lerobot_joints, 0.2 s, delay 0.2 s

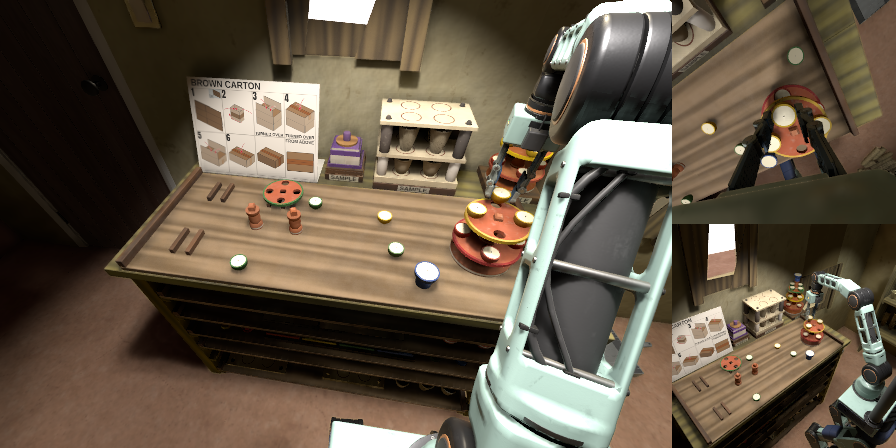R joints 9 33 -11 72 6 75 -4, 577 -161 186, 0 0 -100, -28 -96 0, 39. Torso joints 267. Base. Head 8 45. Camera 1 146 605, 70 10 -71, 14 -99 0
{"j1.pos": 9.5, "j2.pos": 33.3, "j3.pos": -11.2, "j4.pos": 72.4, "j5.pos": 6.4, "j6.pos": 75.0, "j7.pos": -4.1, "grip.pos": 28, "t1.pos": 266.7, "forward.pos": 0.0, "left.pos": 0.0, "turn_left.pos": 0.0, "pan.pos": 7.8, "tilt.pos": 45.0}

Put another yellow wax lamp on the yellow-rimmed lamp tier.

{"j1.pos": 9.4, "j2.pos": 33.5, "j3.pos": -11.1, "j4.pos": 74.0, "j5.pos": 6.5, "j6.pos": 73.1, "j7.pos": -4.1, "grip.pos": 20, "t1.pos": 266.7, "forward.pos": 0.0, "left.pos": 0.0, "turn_left.pos": 0.0, "pan.pos": 7.9, "tilt.pos": 45.1}
